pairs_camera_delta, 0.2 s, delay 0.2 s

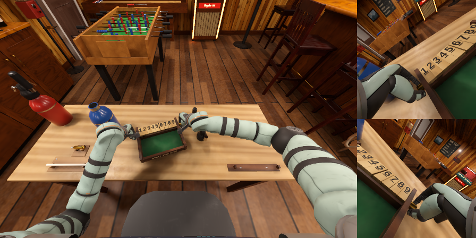R 13 29 662, -18 54 82, -30 -82 48, 4, tips 13 28 104, 13 50 105, 6 38 52. L -227 89 613, 16 61 78, 30 72 -63, 5, tips 13 -27 104, 13 -53 105, 5 -36 62. Base. Head 0 46. Camera 582, 0 -60 -80

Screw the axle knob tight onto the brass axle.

R: position x=-1 y=-4 z=+0 rotation rx=-35.0 ry=+9.0 rz=-6.8 grip=-3 thumb thumb_x=+1 thumb_y=+13 thumb_z=-4 index index_x=+2 index_y=-13 index_z=-4 middle middle_x=+0 middle_y=+0 middle_z=+0 | L: position x=-1 y=+2 z=+0 rotation rx=+26.9 ry=-6.6 rz=+4.8 grip=-5 thumb thumb_x=+0 thumb_y=-13 thumb_z=-4 index index_x=+2 index_y=+14 index_z=-4 middle middle_x=+0 middle_y=+0 middle_z=-5 | base forward=+0 left=+0 turn_left=+0.0 | head pan=-0.1 tilt=+0.1
